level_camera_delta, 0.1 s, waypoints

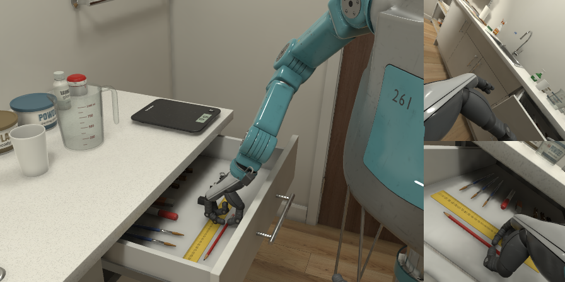R 38 650 821, 16 96 -25, -89 25 38, 2, tips 18 31 106, 19 52 106, 7 44 66. L 158 521 472, -49 16 86, 81 -27 52, 96, tips 15 12 123, 21 -106 124, 4 -106 125. Camera 650, 0 46 89, 100 -1 0

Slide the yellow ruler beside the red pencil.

R501502501501500500510t500499500i498517502m500501504 L500500500
